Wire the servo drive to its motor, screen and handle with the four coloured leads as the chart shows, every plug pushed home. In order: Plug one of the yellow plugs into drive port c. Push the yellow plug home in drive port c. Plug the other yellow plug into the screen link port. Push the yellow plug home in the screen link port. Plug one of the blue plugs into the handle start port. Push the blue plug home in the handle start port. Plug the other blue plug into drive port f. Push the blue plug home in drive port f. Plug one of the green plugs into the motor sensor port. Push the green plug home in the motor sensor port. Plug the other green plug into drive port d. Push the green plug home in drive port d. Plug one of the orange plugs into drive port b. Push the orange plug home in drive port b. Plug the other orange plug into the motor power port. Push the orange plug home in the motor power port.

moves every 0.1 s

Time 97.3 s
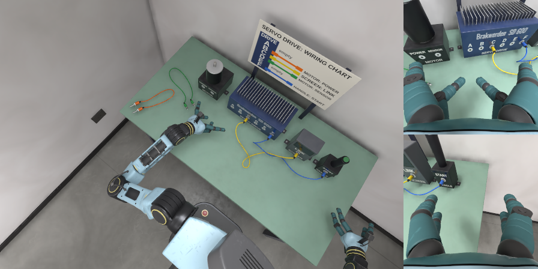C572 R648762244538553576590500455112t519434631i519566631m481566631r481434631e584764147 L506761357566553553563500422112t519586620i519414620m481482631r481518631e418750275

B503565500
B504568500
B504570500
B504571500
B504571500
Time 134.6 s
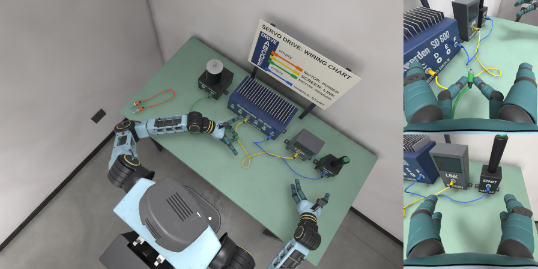C572 R612761271538553576589500455112t519434631i519566631m481566631r481434631e545764177 L539767335587547489487500401112t519586620i519414620m481488634r481511633e416754335

L513492503500469499500
L514495505500468499500
L514498506500468499500
L514502506500467499500
L514505507500467500500
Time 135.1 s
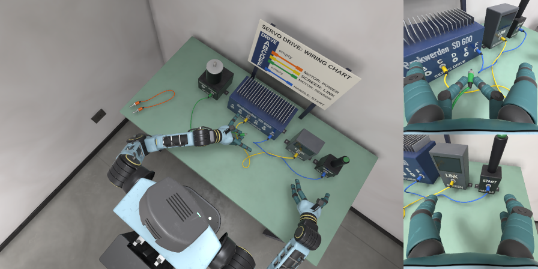C572 R612762271538553576589500455112t519434631i519566631m481566631r481434631e545764177 L546766338584546527530499405112t519586620i519414620m481488634r481511633e426766324

L515507507501467500500
L515509507501467500500
L516511507501468499500e546511462
L516513507502469499500e544505466
L516518509504474497500e535501475
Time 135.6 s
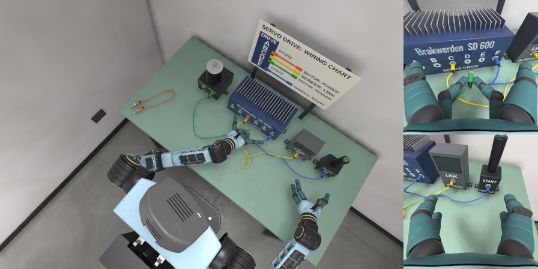C572 R612762271538553576589500455112t519434631i519566631m481566631r481434631e545764177 L553770342565545561569499427112t519586620i519414620m481488634r481511633e444773307

L516524512507480494500
L514528514509488493500
L511528513510494493500
L507521509507498495500
hold
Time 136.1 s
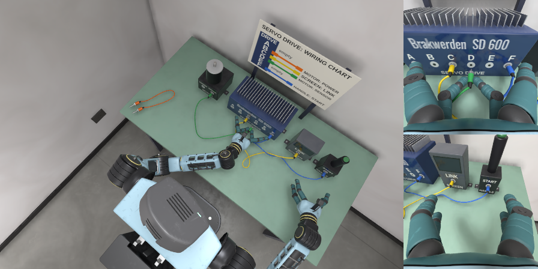C572 R612762271538553576589500455112t519434631i519566631m481566631r481434631e545764177 L558779347559531574579500438112t519586620i519414620m481488634r481511633e450773302

hold
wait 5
L498500500
hold
hold
hold
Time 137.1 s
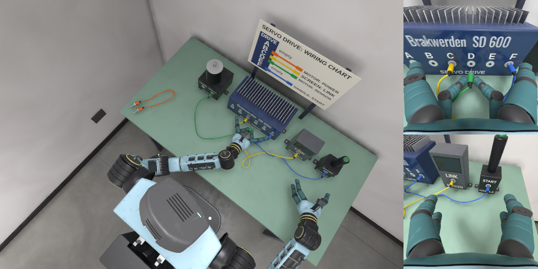C572 R612762271538553576589500455112t519434631i519566631m481566631r481434631e545764177 L558780348559531574578500438112t519586620i519414620m481488634r481511633e450773302

L499499501
L501499503500499500500
L502499505500498500500
L503499506
L503498506500498500500
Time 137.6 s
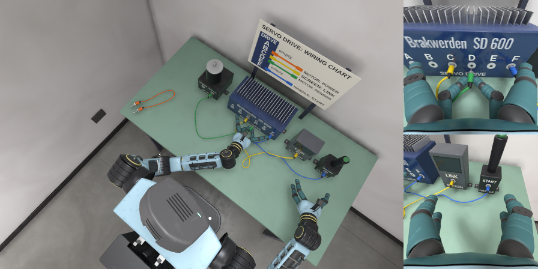C572 R612762271538553576589500455112t519434631i519566631m481566631r481434631e545764177 L559780349558531575579500439112t519586620i519414620m481488634r481511633e451773302

L503498506
L503499505
L502499504
L502500504
L502500504
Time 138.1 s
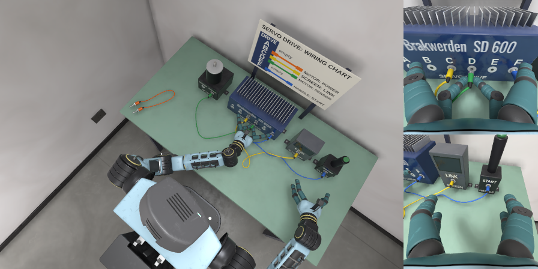C572 R612762271538553576589500455112t519434631i519566631m481566631r481434631e545764177 L561780351557531576580500440112t519586620i519414620m481488634r481511633e453772303

L502500504
L502499505
L503500506
hold
hold
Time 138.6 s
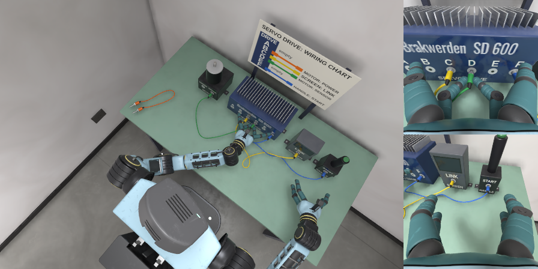C572 R612761271538553576589500455112t519434631i519566631m481566631r481434631e545764177 L562780352557532576580500440112t519586620i519414620m481487634r481510632e455771303

hold
Lm500496500r500507500
Lm500493500r500509500
L501500503m500491500r500508499
Lm500494500r500508500
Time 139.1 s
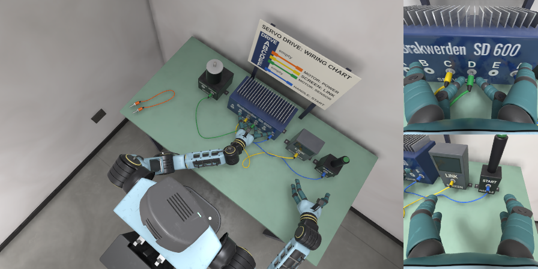C572 R612762271538553576589500455112t519434631i519566631m481566631r481434631e546764177 L562780353557531576580500440112t519586620i519414620m481481634r481518632e455771303

Lm500499499r500502500
Lm500502498
Lr500498500
Lr500499499
Lr500499499
Lm500500499
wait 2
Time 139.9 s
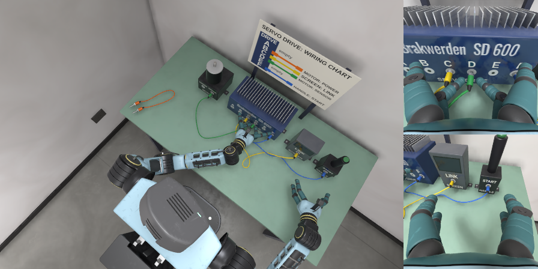C572 R612762271538553576589500455112t519434631i519566631m481566631r481434631e545764177 L562780353557531576580500440112t519586620i519414620m481482631r481518631e455771303

L496500497
L493501495
L491501493e493503500
L491501493
hold
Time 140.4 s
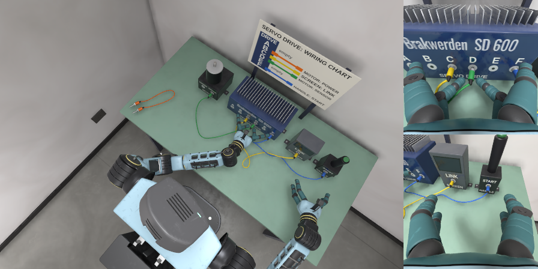C572 R612762271538553576590500455112t519434631i519566631m481566631r481434631e545764177 L560780351557531576580500440112t519586620i519414620m481482631r481518631e453772303

L496500498
L498500499
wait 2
Lm500511499r500489499
hold
Lm500511498r500489498
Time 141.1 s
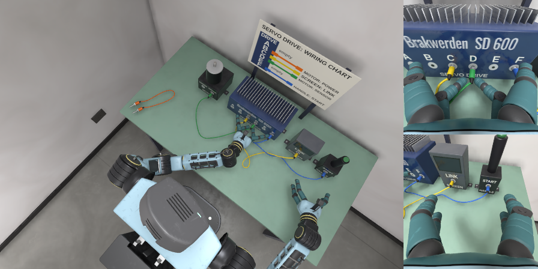C572 R612762271538553576589500455112t519434631i519566631m481566631r481434631e545764177 L559781351557531576580500440112t519586620i519414620m481487631r481513631e452772303

Lm500508498r500488497
Lr500487496
hold
hold
hold
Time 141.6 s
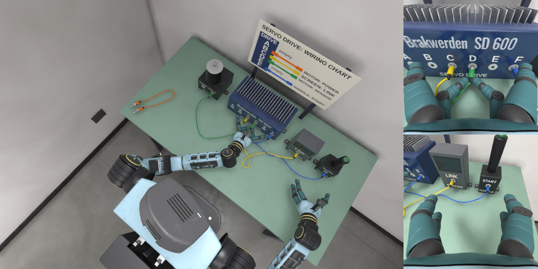C572 R612762271538553576589500455112t519434631i519566631m481566631r481434631e545764177 L560781350557531576580500440112t519586620i519414620m481489631r481510632e452772303

hold
L500499501
L502498502
L503497503
L504498505m500512496
L504499507m500514495
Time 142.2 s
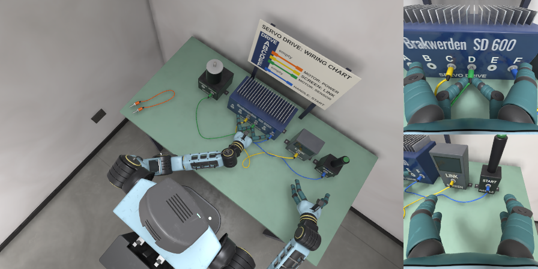C572 R612761271538553576589500455112t519434631i519566631m481566631r481434631e546764177 L560780350557532576580500440112t519586620i519414620m481489631r481509631e453772303

L504500508
L505500509r500491497
L506500511
L506500512
hold
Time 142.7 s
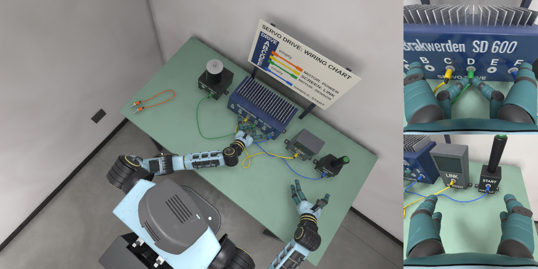C572 R611761271538553576589500455112t519434631i519566631m481566631r481434631e546764177 L561780351557532576580500440112t519586620i519414620m481490631r481509631e455771303

L503500508
L502500506
L500500504
L499500503
hold
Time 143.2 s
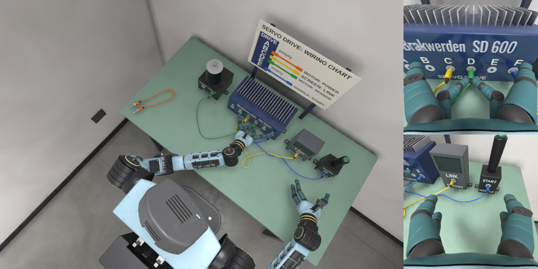C572 R612761271538553576589500455112t519434631i519566631m481566631r481434631e546764177 L561780351557532576580500440112t519586620i519414620m481490631r481510631e454772303

hold
hold
Lm500498500r500504500
Lm500492499r500508499
Lm500493499r500507499
Lm500493499r500507499
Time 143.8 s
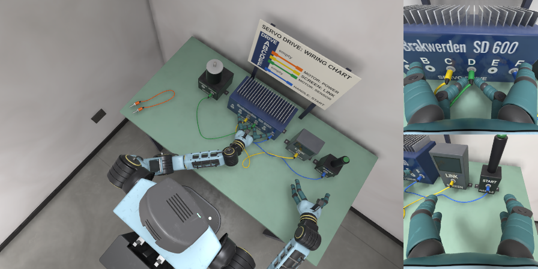C572 R612762271538553576589500455112t519434631i519566631m481566631r481434631e546764177 L562780352557532576580500440112t519586620i519414620m481486630r481515631e454772303

Lm500495500r500507500
Lm500498501r500503501
Lr500500501
hold
L499499500
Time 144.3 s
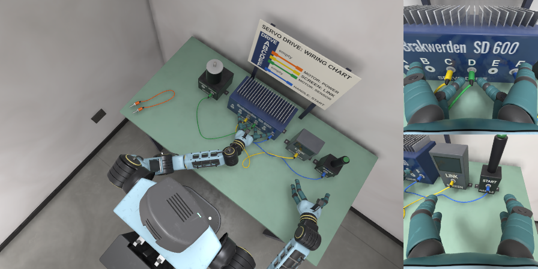C572 R612762271538553576589500455112t519434631i519566631m481566631r481434631e545764177 L562780352557531576580500440112t519586620i519414620m481482631r481519631e454772303

hold
hold
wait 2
L492488493
L484476489499500500500
L467470497496502502500e476505506
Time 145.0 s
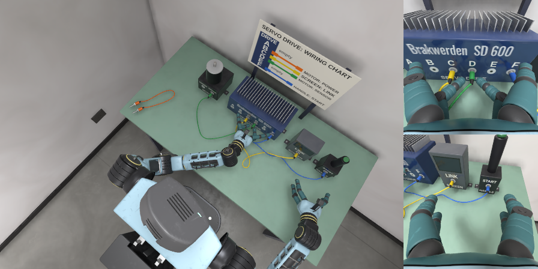C572 R612762271538553576590500455112t519434631i519566631m481566631r481434631e545764177 L559776350557532576580500440112t519586620i519414620m481482631r481518631e453772303

L451470511493504505500e464504517
L438476527490507508500e453500528
L430480537488509510500e448495533
L427482542487509511500e445489536
L425482543488510511500e444483536
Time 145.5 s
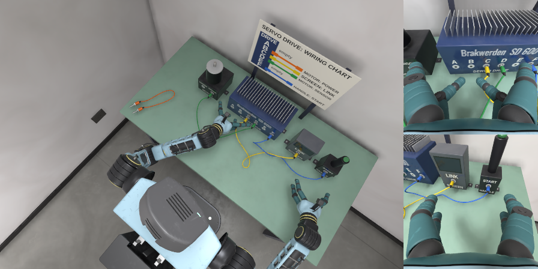C572 R612761271538553576590500455112t519434631i519566631m481566631r481434631e545764177 L533768363559550563573499432112t519586620i519414620m481482631r481518631e434772313

L424483541489509511500e442478533
L423485539491509510500e439474526
L420487534494507507500e434473513
L419490529497505503500e429473498
L421492522501503499500e430476482
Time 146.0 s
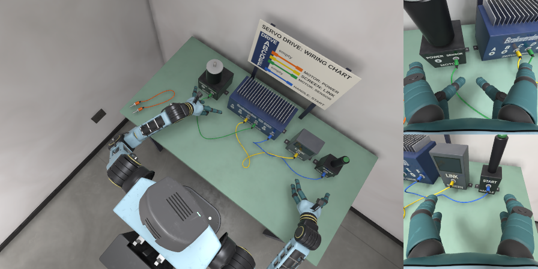C572 R612761271538553576590500456112t519434631i519566631m481566631r481434631e545764177 L501763378560561551566499424112t519586620i519414620m481482631r481518631e408763322

L426494517503502497500e437479470
L432496513504502496500
L437497512505501496500
L444498511505500496500
L453499509504500497500
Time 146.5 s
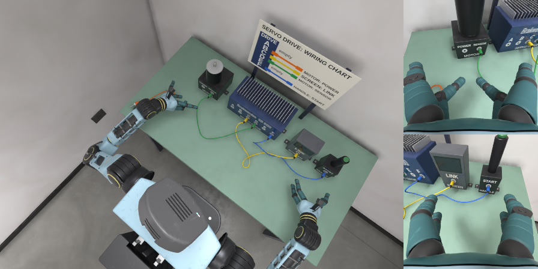C572 R612761271538553576590500455112t519434631i519566631m481566631r481434631e545764177 L476762383565555553563499423112t519586620i519414620m481482631r481518631e386756308

L468499506
hold
hold
L498500500
hold
hold
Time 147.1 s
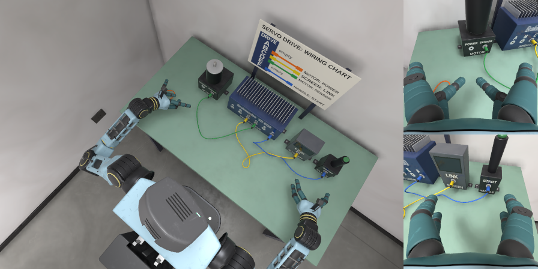C572 R612761271538553576590500455112t519434631i519566631m481566631r481434631e545764177 L470762385566553553563500423112t519586620i519414620m481482631r481518631e383755302

hold
hold
L500500498
hold
hold
L500499499
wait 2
B500502500
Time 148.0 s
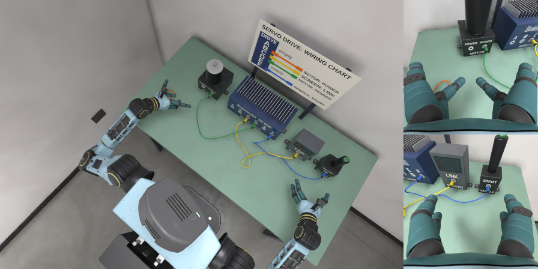C572 R612761271538553576589500455112t519434631i519566631m481566631r481434631e545764177 L470762384566553553563500423112t519586620i519414620m481482631r481518631e383755302

B500509500
B500520500
B500531499
B500540499
B501549499
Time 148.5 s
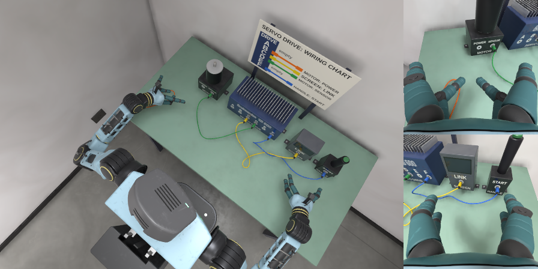C572 R603762278538553576589500455112t519434631i519566631m481566631r481434631e536764184 L461761392566553553563500423112t519586620i519414620m481482631r481518631e374755310

B501555499
B500560499
B500564499
B501566499
B501566499
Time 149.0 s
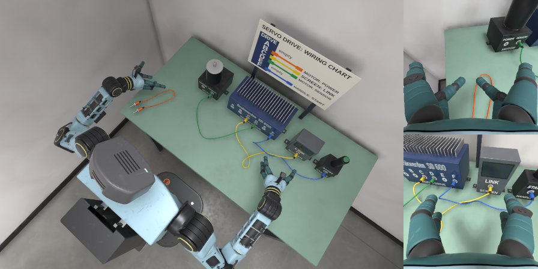C572 R578761298538553576589500455112t519434631i519566631m481566631r481434631e511764205 L437761412566553553563500422112t519586620i519414620m481482631r481518631e350755331

B500564499
B500560499
B501554499
B501547499
B500539499
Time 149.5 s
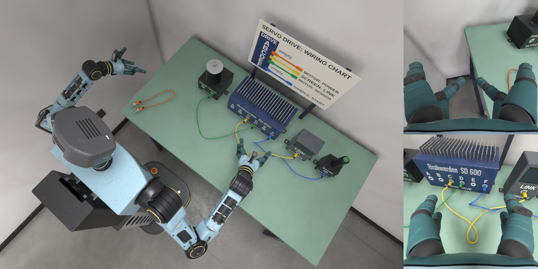C572 R554761318539553575589500455112t519434631i519566631m481566631r481434631e488764224 L413762433566553553563499422112t519586620i519414620m481482631r481518631e327755351

B500529500
B500519500
hold
hold
hold
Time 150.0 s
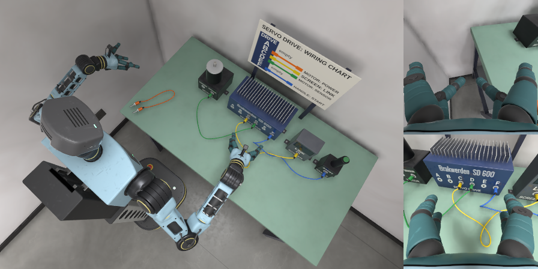C572 R548761323539553575589500454112t519434631i519566631m481566631r481434631e481764229 L407762438566553553563500422112t519586620i519414620m481482631r481518631e320755356

hold
hold
hold
hold
hold
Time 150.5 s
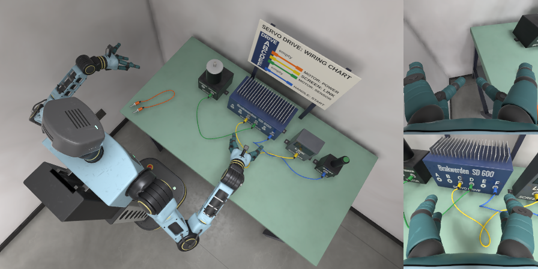C572 R548761323539553576589500454112t519434631i519566631m481566631r481434631e481764229 L407762438566553553563500422112t519586620i519414620m481482631r481518631e320755356

hold
Rt500490495i500510495m500499499r500501499
Rt500480489i500517491m500489503r500511503
Ri500517491m500482505r500518505
Ri500512493m500482504r500518504
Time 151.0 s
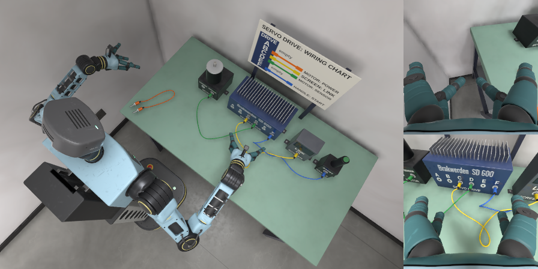C572 R548761323539553576589500454112t519418623i519579625m481558633r481442633e481764229 L407762438566553553563500422112t519586620i519414620m481482631r481518631e320755356

Ri500507495m500482503r500518503
Rm500481502r500519502
Rm500482501r500518501
Rm500485500r500515500
Rm500490499r500510499
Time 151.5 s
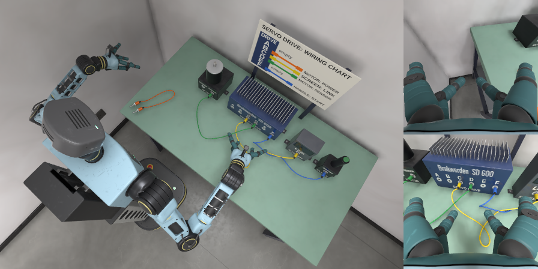C572 R548761323539553576589500454112t519414620i519586620m481533636r481467636e481764229 L407762438566553553563500422112t519586620i519414620m481482631r481518631e320755356

Rm500493498r500507498
Rm500494498r500506498
Rm500495498r500505498
Rm500495497r500505497
Rm500495497r500505497
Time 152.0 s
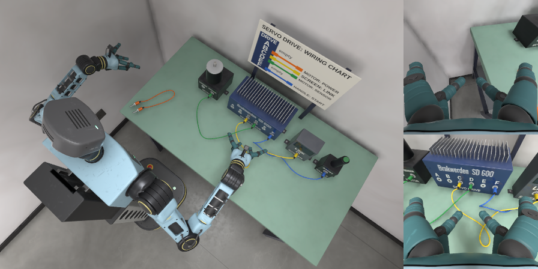C572 R548761323539553576589500454112t519414620i519586620m481523634r481477634e481764229 L407762438566553553563500422112t519586620i519414620m481482631r481518631e320755356

R491499504498498501500m500495497r500505497
R477499513495494502500
R459498524491489504500
R443498535488485505500m500499500r500501500
R433498541485483505500
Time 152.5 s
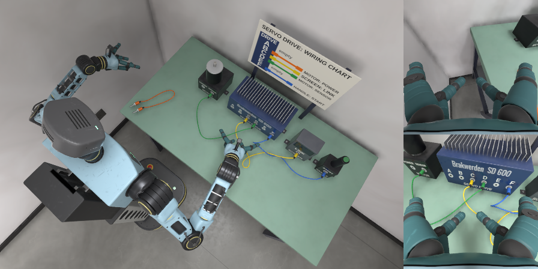C572 R537761330529560574593500463112t519414620i519586620m481519631r481481631e486763231 L407761438566553553563500422112t519586620i519414620m481482631r481518631e320755356

R427499543484481505500
R426499542483481504500
R426499542483480503500
R426500543484480502500
R426501544486480501500
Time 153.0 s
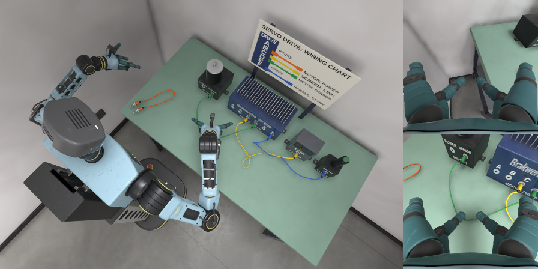C572 R507762349508577563599499488112t519414620i519586620m481518631r481482631e502761250 L407762438566553553563500422112t519586620i519414620m481482631r481518631e320755356

R426504545488481501500
R426506546489481500500
R426508547492481500500
R427510548494481499500
R428512548496481499500
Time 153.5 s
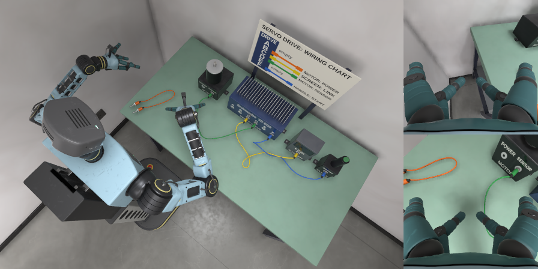C572 R477765369493586550599500514112t519414620i519586620m481518631r481482631e500761281 L407762438566553553563500422112t519586620i519414620m481482631r481518631e320755356

R429514549497482500500
R430515549499482500500
R431517549499483500500
R436522546500484500500
R446529540500487500500
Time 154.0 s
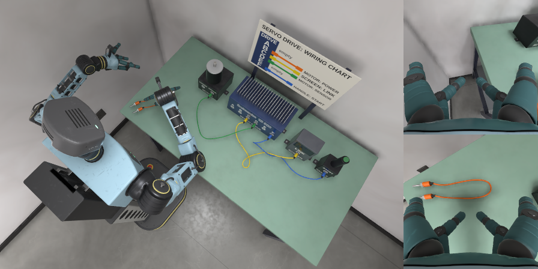C572 R449773390482589543592500538112t519414620i519586620m481518631r481482631e487758304 L407762438566553553563500422112t519586620i519414620m481482631r481518631e320755356

R460536531501491500500
R475539520
R487533511502497501500
R494520505
R498509501e501500500
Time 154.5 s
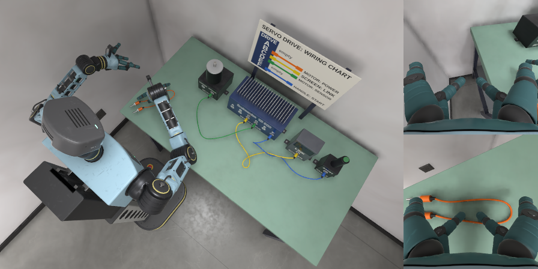C572 R438786399479589541589500546112t519414620i519586620m481518631r481482631e479758308 L407762438566553553563500422112t519586620i519414620m481482631r481518631e320755356

R500502500501500500500
R500500499
hold
hold
hold
R500501499
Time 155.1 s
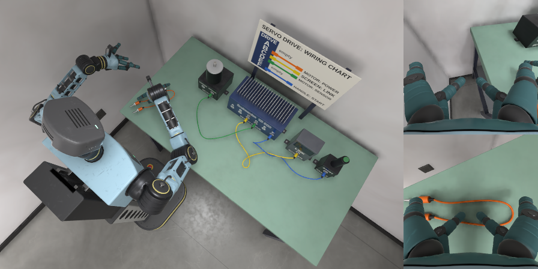C572 R438787400479588542589500546112t519414620i519586620m481518631r481482631e479757308 L407762438566553553563500422112t519586620i519414620m481482631r481518631e320755356

R500504499
R500506500
R500506500
R500506500
R500505500
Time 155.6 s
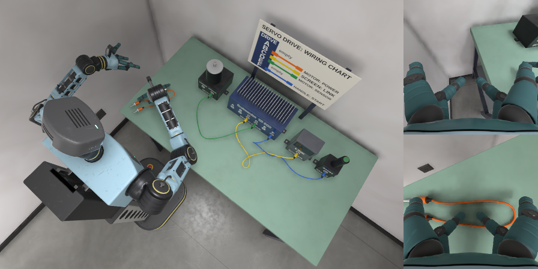C572 R438789400479588542589500546112t519414620i519586620m481518631r481482631e479758308 L407762438566553553563500422112t519586620i519414620m481482631r481518631e320755356

R500504499
R500504499
R500504499
R500504499
R500503499
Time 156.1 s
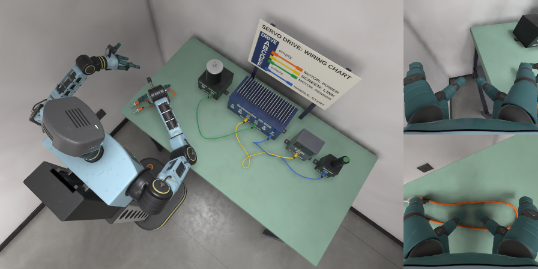C572 R438791400479588542589500546112t519414620i519586620m481518631r481482631e478758308 L407762438566553553563500422112t519586620i519414620m481482631r481518631e320755356

R500503498
hold
R500499499
R501499499r500499500
Rr500498500
Rm500499499
Rr500498501
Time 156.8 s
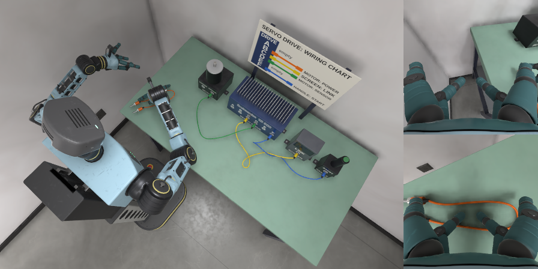C572 R438791400479588542589500546112t519414620i519586620m481517630r481481631e478758308 L407762438566553553563500422112t519586620i519414620m481482631r481518631e320755356

Rr500500501
R501500495m500501500r500501500
R507500485500500501500m500501501r500502500
R513500472r500502499
R519499462r500502499
R521499457
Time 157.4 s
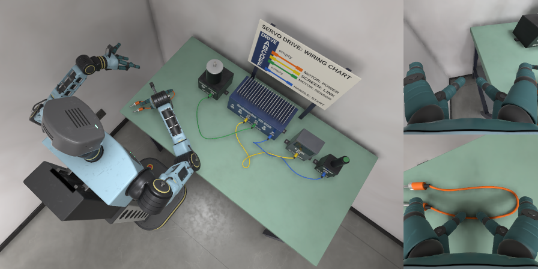C572 R442791392478588542589500546112t519414620i519586620m481518631r481483631e482762302 L407762438566553553563499422112t519586620i519414620m481482631r481518631e320755356

R522500455r500499500
R522500455
R522501455
R522501455
R522501454e523501459
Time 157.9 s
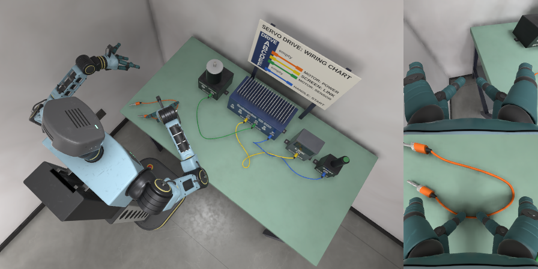C572 R451791373478588543589500546112t519414620i519586620m481518631r481482631e491766285 L407762438566553553563499422112t519586620i519414620m481482631r481518631e320755356

R523500454
R523501454
R521499456
R518494463501500501500
R513488472503500502500
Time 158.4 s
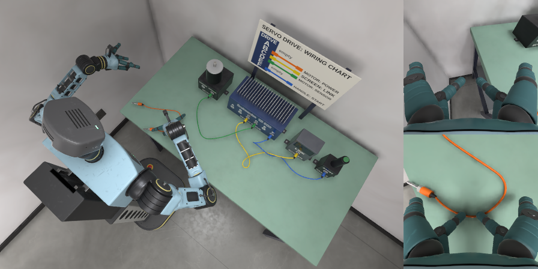C572 R459790356478587543589500546112t519414620i519586620m481518631r481482631e499765267 L407762438566553553563500422112t519586620i519414620m481482631r481518631e320755356

R507479484506500504500
R502476494507500504500
R500481499506500503500
hold
hold
